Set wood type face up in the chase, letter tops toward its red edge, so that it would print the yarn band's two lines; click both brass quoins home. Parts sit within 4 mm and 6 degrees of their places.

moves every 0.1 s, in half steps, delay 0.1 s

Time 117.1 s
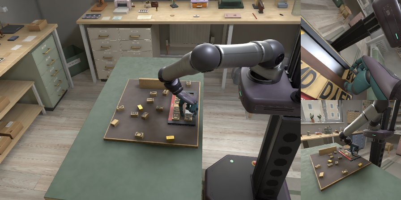C538 R528714486495596474598501482026t515519624i514574625m507545563r490543556l478542551e534610440

R496460509t500499500m500499504r500499502l500500502
R483462525503498499500m500498507r500498506l500499504
R463474549507496499500i501500500m500498508r500498504l501497504
R442488574510496498500m500500506r500497504l501498505
R427496591512496497500m500501504r500498504l500500503
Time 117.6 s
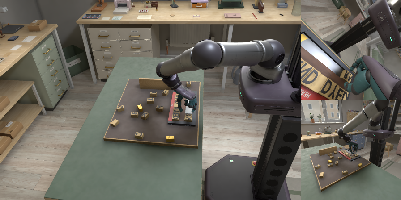C538 R525708490495597476599501483026t514518624i515575625m507543570r490541560l478540555e535607441

R419500603514496498500l500501503e458546564
R414500607516494499500r500500502l500500502
R413502611516494499500r500500502
R412502608516494499500r500501501
R413502611516496499500r500501501l501500501
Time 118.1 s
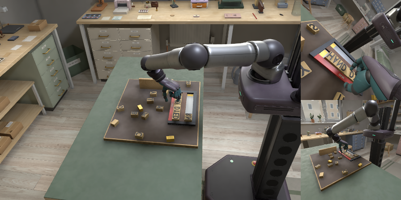C538 R507707511498599486599500487027t515518624i515575625m507544574r490539565l478539559e526617455

R415502605516496499500
R422502600513496500500
R432502585513496500500
R448504566511496501500
R466510543
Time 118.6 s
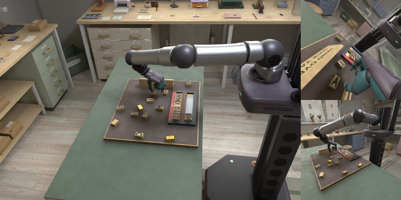C538 R489707534500600497600499490027t515518624i515575625m507544574r490540566l479539560e520627477

R485514522
R496516509
hold
hold
hold
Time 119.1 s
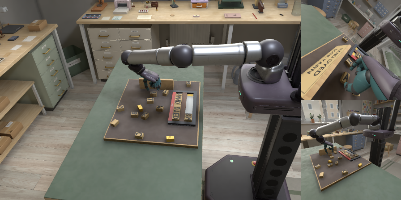C538 R485709540500600500600500491027t515518624i515575625m507544574r490540566l479539560e520632485

R501520498e500514500
R502534496e499528502
R502540496e500528504
R503530499t501505500i500496500
R502516501
